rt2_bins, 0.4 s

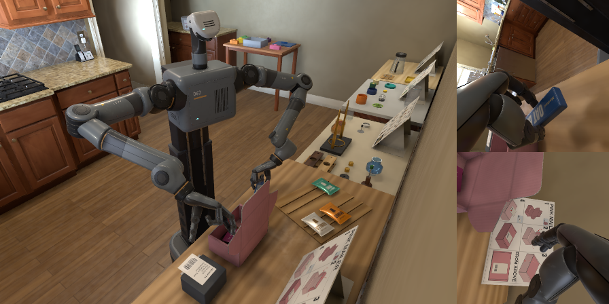R 599 -309 300, 60 -22 -77, 35 94 0, 96, tips 17 -13 122, 29 106 123, 6 107 125, -13 40 67. L 334 110 95, 32 -34 -89, 63 77 -7, 15, tips 17 -26 123, 26 -71 125, 6 -44 65, -13 -42 58. Base. Camera 1124 -607 971, -69 48 -54, 58 82 -2

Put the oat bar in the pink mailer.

0 128 128 128 128 128 128 0 128 128 128 128 128 128 128 128 128 128 128 128 146 94 144 127 127 183 254 128 123 126 127 132 127 128 127 128 128 127 127 128 128 128
